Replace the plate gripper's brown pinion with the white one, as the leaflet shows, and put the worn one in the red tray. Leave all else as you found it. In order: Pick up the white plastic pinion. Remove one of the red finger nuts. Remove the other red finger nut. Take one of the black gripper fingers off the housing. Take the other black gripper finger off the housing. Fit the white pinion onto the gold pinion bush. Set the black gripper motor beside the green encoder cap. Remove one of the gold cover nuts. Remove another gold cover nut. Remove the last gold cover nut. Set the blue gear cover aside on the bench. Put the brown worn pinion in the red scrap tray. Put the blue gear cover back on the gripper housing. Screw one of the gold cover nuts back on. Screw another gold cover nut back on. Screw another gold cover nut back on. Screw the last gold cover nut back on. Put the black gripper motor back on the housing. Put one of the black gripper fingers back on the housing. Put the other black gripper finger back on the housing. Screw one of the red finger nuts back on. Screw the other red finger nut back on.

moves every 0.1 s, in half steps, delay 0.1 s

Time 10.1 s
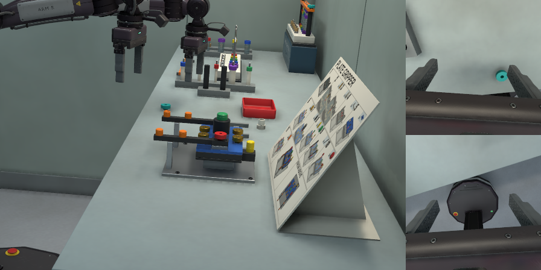C518 R458589636500600500472500404110e370553621 L500606718500600500473500404110e409552724

R498498498 L498498498
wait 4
R500478498495500486500 L498474500498500492500
R504458498492500474500 L500452500497500486500
R502456496492500472500 L500444498495500484500e488504501
R500460496495500478500 L500442496495500484500
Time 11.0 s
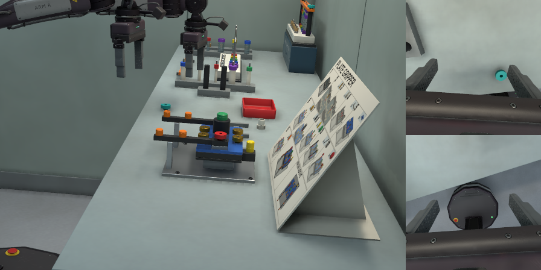C518 R459585636509600497473500404110e368554617 L500601718505600499473500404110e406552724

R502462498495500480500 L502432496495500482500
R504466500495500482500 L504422498495500482500
R502480498497500490500 L504420500495500482500e499500510
R500492498 L502424498495500482500e505498516
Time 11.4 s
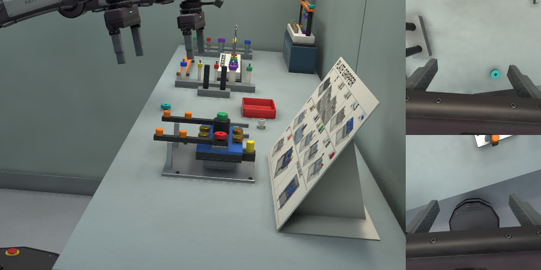C518 R460577636525597493472500404110e366554610 L501586717518598494473500404110e403553724

R498498500 L500454498497500488500
L498484500
hold
hold
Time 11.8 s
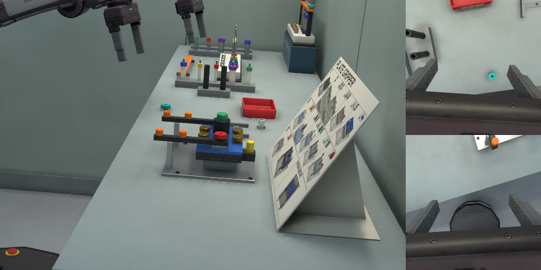C518 R460576636526596492472500404110e366554609 L501576717527596492473500404110e403553726

L498498498
hold
R496498498 L496496498
R494498498 L496496498
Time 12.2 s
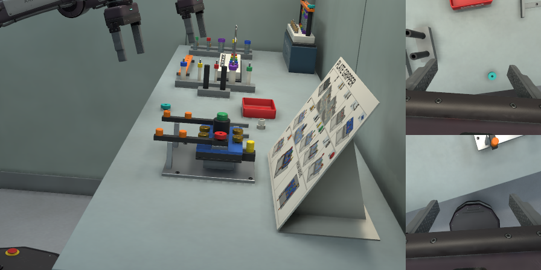C518 R460576636526596492472500404110e366554609 L502575717527596492473500404110e403553726

hold
R496498498
R498498498
hold
L498498498
L500494496502502498500
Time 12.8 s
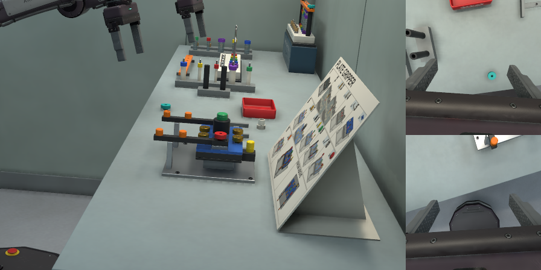C518 R460575636526596492472500404110e366554609 L501575717527596492473500404110e403553726

L506490494504506496500
L511484491506510494500
L519478487507514492500
L525472480511516489500
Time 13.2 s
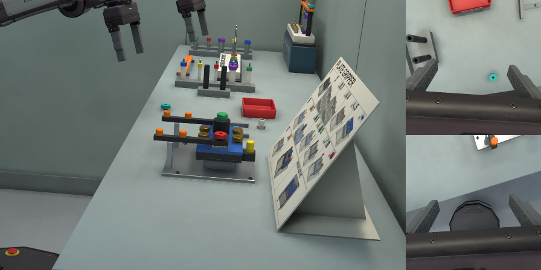C518 R460575636526596492472500404110e366554609 L503574716529596494469503405110e404553727

L527466476515520485500
L530458472517524483500e520494507
L534454466517528481500
L533450458519532479500
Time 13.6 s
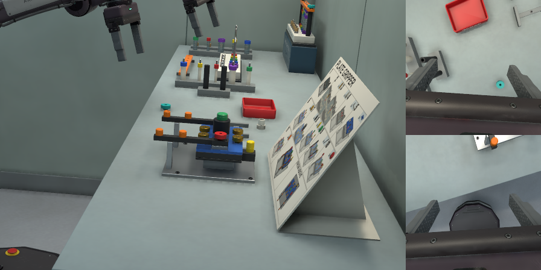C518 R460575636526596492472500404110e366554609 L510566711538593499455517412110e409552730

L533446450523536477500
L533446442524540474500
L528446434524542474500
L520446429526546474500
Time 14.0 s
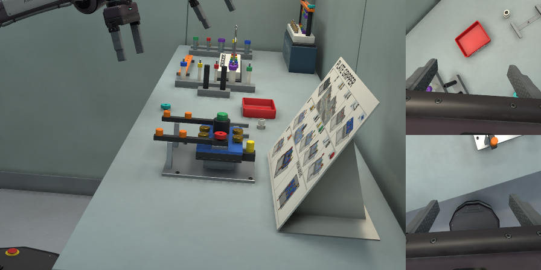C518 R460575636526596492472500404110e366554609 L518555700553585502439540432110e415549734

L511450423530550474500
L503456418530552474500e539476522
L493464416530554474500e542472526
L481474413533560476500e544466527
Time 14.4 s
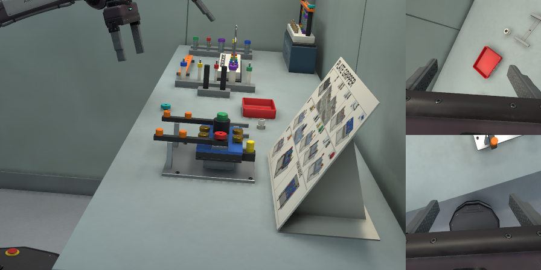C518 R460575636526596492472500404110e366554609 L522545684568573498430564467110e423545738

L473486419533558480500e546462525
L466500430533554484500e546458527
L459516446533552490500e546452529
L454532471534550498500e546444531
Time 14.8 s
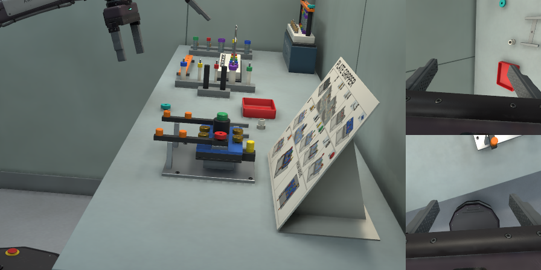C518 R460576636526596492472500404110e366554609 L517542666575564484438577516110e433536746

L450550501536544506500e544438533
L449556525535536512500e544430533
L454544531523524519500e546424525
L463516512505508524500e547424509
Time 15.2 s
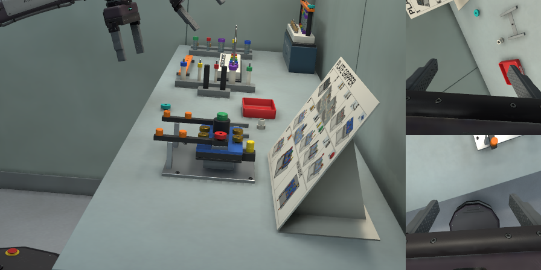C518 R460575636526596492472500404110e366554609 L507552665567571478449566555110e442522754

L469490484487496525500e544424493
L472474466478488525500e539426488
L472470468478484527500e535424486
L475470480482480527500e529424488
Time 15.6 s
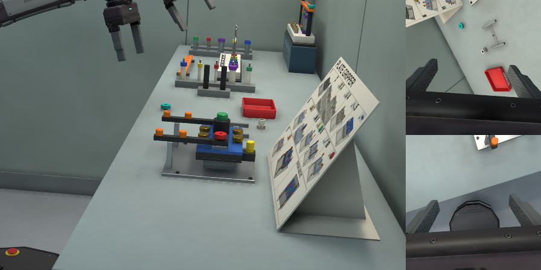C518 R460575636526596492472500404110e366554609 L500552663554580474438559551110e451506755

L476472493486476529500e523424491
L476474505488472529500e516424493
L479474517492466529500e512426493
L481474525494464528500e508422498
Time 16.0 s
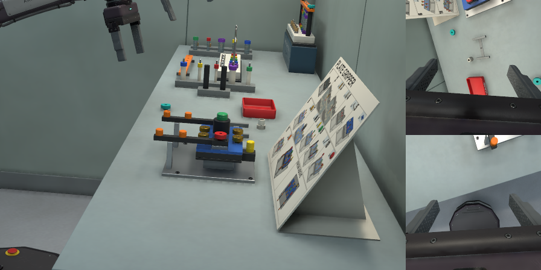C518 R460575636526596492472500404110e365553609 L495546661542587472419549531110e456489753

L484474533496460526500e502422496
L486470539499456524500e496424500
L487470545499454524500e492432500
L489468549501454522500e488434503
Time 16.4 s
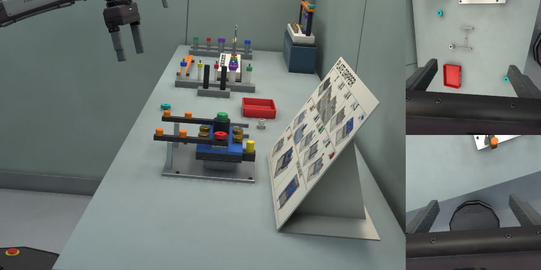C518 R460575636526596492472500404110e366554609 L492541669531593480405532502110e456472754

L489466551501452522500e484436503
L489464549501450520500e482440501
L489464549503450516500e480444503
L487464549503450514500e478446503
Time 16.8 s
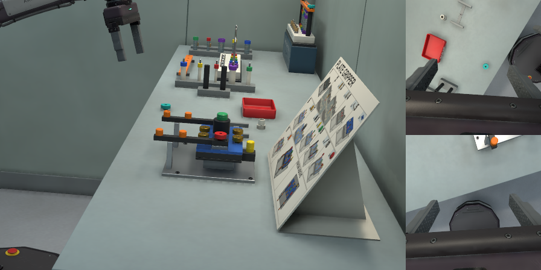C518 R460576636526596492472500404110e366554609 L490534680521597490407516467110e453458756

L487462547501450514500e476452505
L487462545501452514500e474456506
L484464541501456512500e476460503
L484466537501458510500e478466503
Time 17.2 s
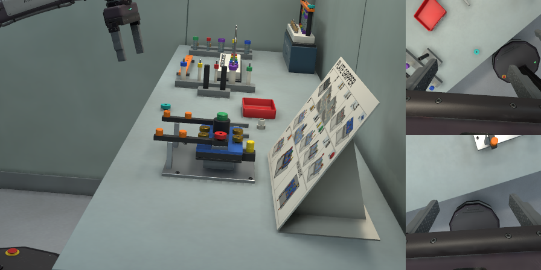C518 R460576636526596492472500404110e366554609 L488526690512599497425507434110e447447758

L486468533501460510500e478468501
L486470529500464508500e480472501
L485472525500468508500e482476501
L485476521500470506500e484480501
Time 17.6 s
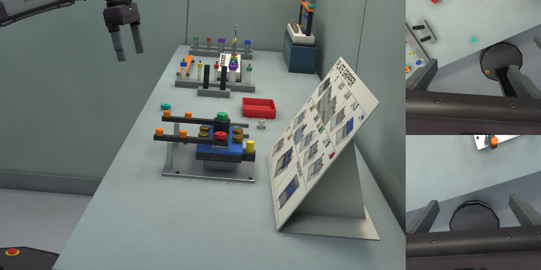C518 R460575636526596492472500404110e366554609 L485519698506600500448503414110e441440760

L487478517500474504500e486484501
L489482515500480504500e490488499
L491486511500484504500e492490498
L492488506500488504500e496492496
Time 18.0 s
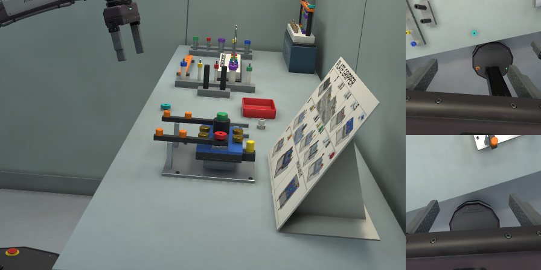C518 R460575636526596492472500404110e366554609 L483514703502600500466501406110e437436762

L494492504500492502500e498494496
hold
hold
hold
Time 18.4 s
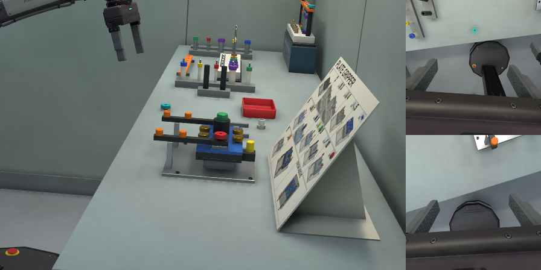C518 R460575636526596492472500404110e366554609 L483513704500600500472500404110e436435762

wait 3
L494498498
hold
L496498498
hold
hold
R500498500500500498500
R508494502500498494500
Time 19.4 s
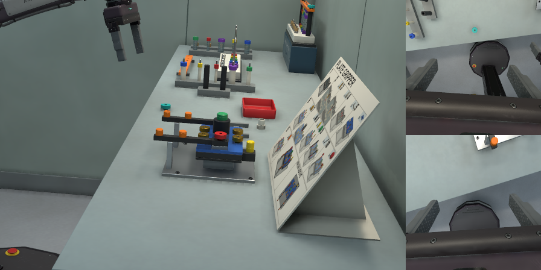C518 R460575636526596492472500404110e366554609 L482513704500600500472500404110e436435762

R518486505497496490500
R529480508497494486500
R539474512497492480500
R547470517495490476500
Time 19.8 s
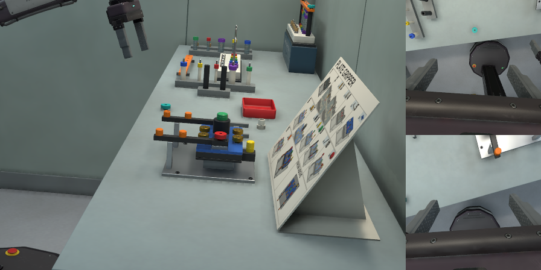C518 R464573637533594492475500403110e368553607 L482513704500600500472500404110e436435762

R551464521494486474500
R556456529496484470500
R558452537498480468500
R557448543498478468500e543480475
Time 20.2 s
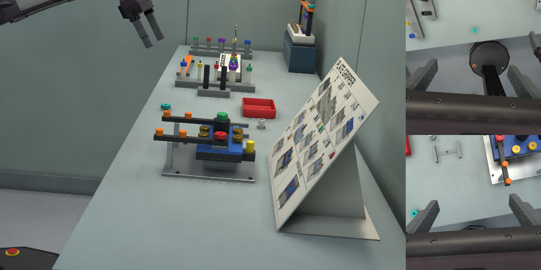C518 R476565642551585493485500401110e376550601 L482513704500600500472500404110e436435762

R553446549498474466500e550472467
R549448553500470468500e550468463
R542452558500468470500e550462463
R532458560500464474500e550456461
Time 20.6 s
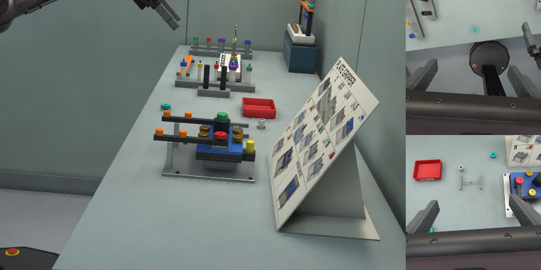C518 R489554653571570503504500400110e386544594 L482513704500600500472500404110e436435762

R521468557501462480500e550450459
R511480551499460486500e547442457
R500492540500460492500e545434455
R491504525498462500500e543428455
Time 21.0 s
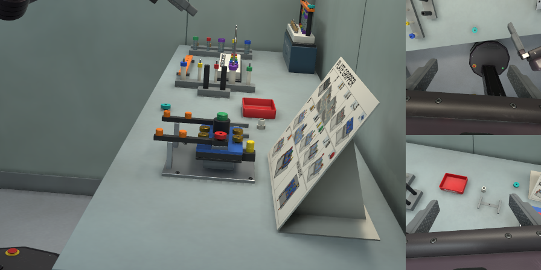C518 R494547666578558524532497405110e397533585 L482513704500600500472500404110e436435762

R485508509494466508500e539424458
R480502499493470510500e538418464
R475496491493474510500e532414466
R475494478489480515500e528412470
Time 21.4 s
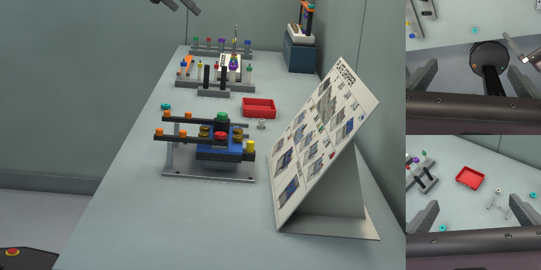C518 R492548670567562541555495417110e406516575 L482513704500600500472500404110e436435762

R473496460487486519500e522408475
R473498446485490521500e515406475
R472498430483496523500e507408478
R471494416483504525500e499410480
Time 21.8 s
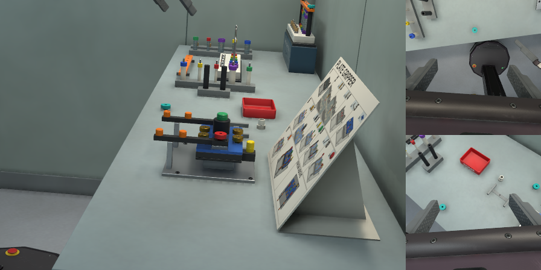C518 R487548662554573541565495424110e410496568 L482513704500600500472500404110e435435762

R472490406484510527500e495410480
R470484400484514529500e489412487
R468476396484520527500e481416487
R465470392484524527500e477420491
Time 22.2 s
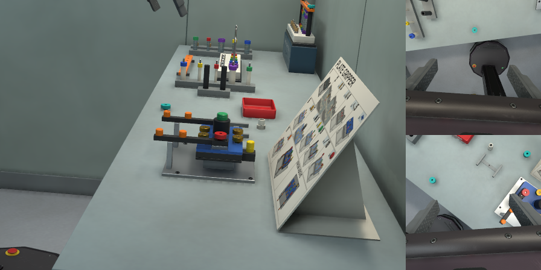C518 R481546641540587529561499421110e408477564 L482513704500600500472500404110e436435762

R461464394486528527500e474428494
R460458398489532523500e470432496
R456456404489536521500e468438496
R452454411491536521500e468442500
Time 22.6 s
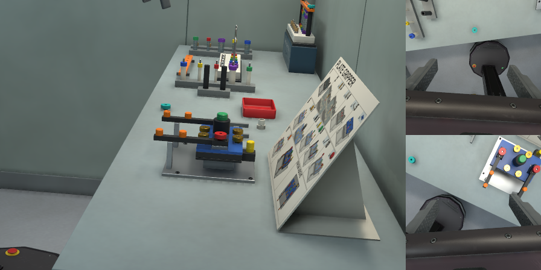C518 R474539618526596512542500409110e401460561 L482513704500600500472500404110e435435762

R453452421493536520500e468448500
R454452431495536516500e468456502
R454454439497536514500e468462502 L498500500
R453456447499534514500e470466502
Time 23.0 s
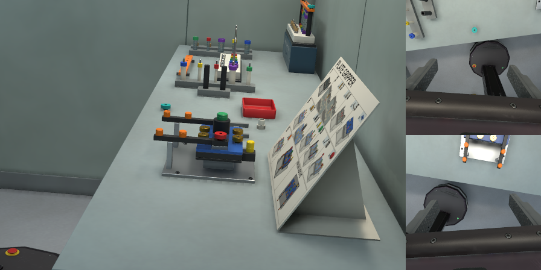C518 R464528600514599502515499401110e392449559 L482513704500600500472500404110e436435762

R455458455501530512500e472470502
R460464462501528510500e474474504
R464468470500526508500e478478505
R468472476500522506500e482482505
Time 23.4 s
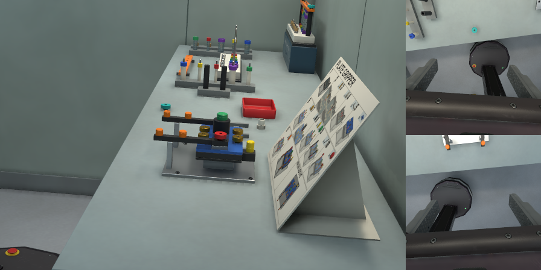C518 R455520589506600500491500400110e383442559 L482513704500600500472500404110e436435762

R471476482500520506500e486486503
R475480487500516506500e492490502
R481486491500510504500e496492504
R488490495500508502500e498494504
